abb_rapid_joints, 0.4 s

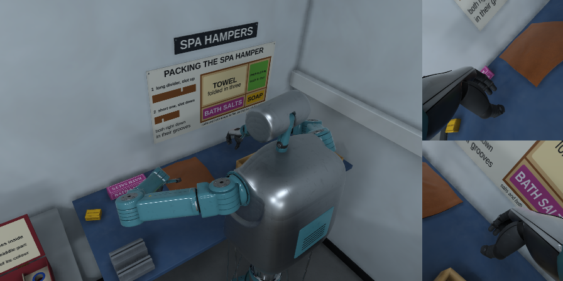R joints 59 49 -70 98 33 -57 55, 561 -246 123, 9 1 -100, 100 4 9, 38, tips 15 20 124, 21 73 125, 4 73 125. L joints 76 59 -99 107 39 -48 63, 496 267 100, -1 0 -100, -99 14 1, 38, tips 15 -20 125, 21 -73 125, 4 -74 125. Torso joints 380. Base. Camera -478 696 1200, 64 -48 -60, -59 -81 2
T_ROB_R: MoveAbsJ [58.8,48.7,-70.1,98.3,33.3,-57.5,55.3], vmax, fine, tool0;
T_ROB_R: g_MoveTo 38.0;
T_ROB_R: Set_thumb [14.9,20.3,124.3];
T_ROB_R: Set_index [21.3,73.2,125.2];
T_ROB_R: Set_middle [3.9,73.4,125.4];
T_ROB_L: MoveAbsJ [76.4,58.7,-99.1,107.3,38.9,-47.6,62.9], vmax, fine, tool0;
T_ROB_L: g_MoveTo 37.9;
T_ROB_L: Set_thumb [14.8,-20.5,124.5];
T_ROB_L: Set_index [20.9,-73.2,125.2];
T_ROB_L: Set_middle [4.0,-73.6,125.0];
Set_torso [380.3];
Set_base [0.0,0.0,0.0];

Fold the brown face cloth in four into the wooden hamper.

T_ROB_R: MoveAbsJ [60.8,28.3,-70.9,87.0,26.8,-68.2,62.0], vmax, fine, tool0;
T_ROB_R: g_MoveTo 37.8;
T_ROB_R: Set_thumb [15.0,20.5,124.3];
T_ROB_R: Set_index [21.3,72.7,125.2];
T_ROB_R: Set_middle [4.0,72.8,125.3];
T_ROB_L: MoveAbsJ [75.2,34.9,-98.3,82.6,40.8,-47.2,64.1], vmax, fine, tool0;
T_ROB_L: g_MoveTo 38.1;
T_ROB_L: Set_thumb [15.0,-20.7,124.5];
T_ROB_L: Set_index [20.9,-72.8,125.2];
T_ROB_L: Set_middle [4.0,-73.7,125.0];
Set_torso [381.2];
Set_base [-0.1,-0.1,0.0];
